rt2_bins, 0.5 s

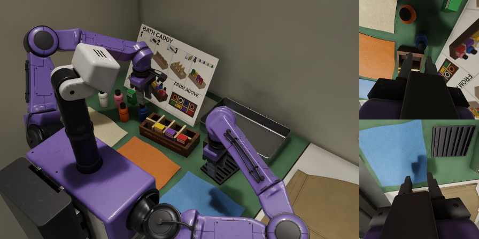R 357 -206 162, 0 0 -100, 100 1 0, 39. L 484 225 133, 0 0 -100, 100 6 0, 33. Base. Camera -251 -552 1062, 55 45 -70, 63 -78 0

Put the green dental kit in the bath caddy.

0 128 128 128 128 128 128 149 157 207 126 128 128 120 166 128 128 128
